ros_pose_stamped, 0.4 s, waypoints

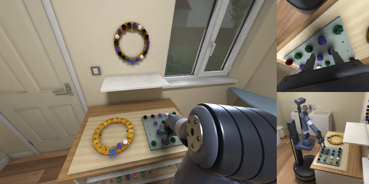R 395 -121 118, 32 -10 -94, 32 95 1, 54. Base. Head -10 30. Camera 29 138 691, 85 -15 -50, -17 -98 0
pose: {position: {x: 0.3949, y: -0.1206, z: 0.1175}, orientation: {x: 0.161, y: 0.972, z: -0.022, w: 0.170}}
gripper: {position: 0.0536}
base: {forward: 0.0000, left: 0.0000, turn_left: 0.000}
head: {pan: -0.175, tilt: 0.524}

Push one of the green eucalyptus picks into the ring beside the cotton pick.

pose: {position: {x: 0.3890, y: -0.1823, z: 0.0951}, orientation: {x: 0.136, y: 0.975, z: -0.024, w: 0.171}}
base: {forward: 0.0000, left: 0.0002, turn_left: 0.000}
